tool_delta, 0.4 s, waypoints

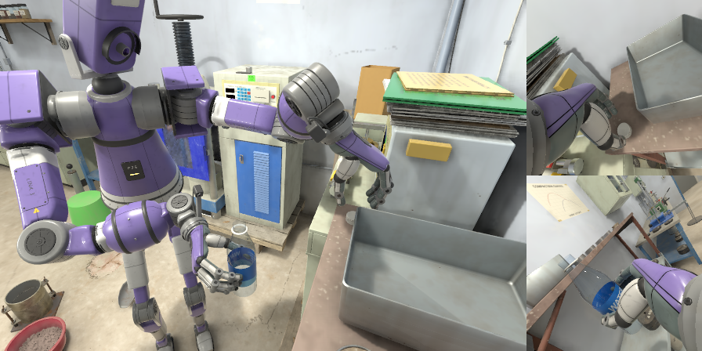R -50 428 374, 94 23 -27, -28 0 -96, 48, tips 15 12 124, 20 74 126, 4 75 125, -13 76 122. L 178 284 406, 0 100 0, -100 0 6, 44, tips 15 -17 124, 21 -76 125, 4 -76 125, -13 -77 121. Camera 442, 0 49 87, 100 1 0

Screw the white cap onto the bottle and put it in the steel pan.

R500500500500500500485t501530494i500481496m500492498r501496499 L501499503501500500501t500500500i500500500m500500500r500500500
